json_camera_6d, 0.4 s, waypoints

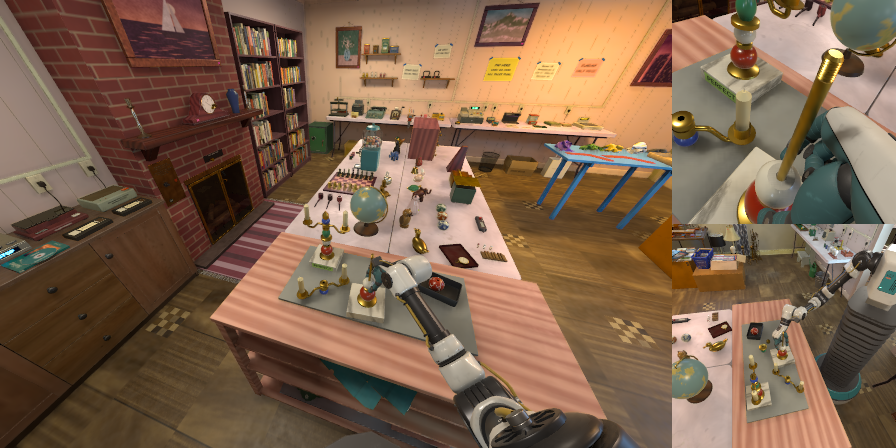R 119 208 800, -41 75 52, -4 -58 81, 31, tips 14 14 124, 15 77 125, 6 44 64, -10 43 57, -22 41 51. Base. Camera 1556, 0 -81 -58
{"arm": {"position": [0.119, 0.208, 0.800], "rotation": [-0.912, -0.312, -0.266, -0.039, -0.580, 0.814], "gripper": 0.031, "thumb": [0.014, 0.014, 0.124], "index": [0.015, 0.077, 0.125], "middle": [0.006, 0.044, 0.064], "ring": [-0.010, 0.043, 0.057], "little": [-0.022, 0.041, 0.051]}, "base": [0.000, 0.000, 0.000]}

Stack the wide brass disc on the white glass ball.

{"arm": {"position": [0.126, 0.207, 0.800], "rotation": [-0.912, -0.312, -0.265, -0.039, -0.579, 0.814], "gripper": 0.038, "thumb": [0.015, 0.010, 0.124], "index": [0.015, 0.083, 0.125], "middle": [0.006, 0.044, 0.073], "ring": [-0.010, 0.042, 0.064], "little": [-0.022, 0.040, 0.057]}, "base": [0.000, 0.000, 0.000]}
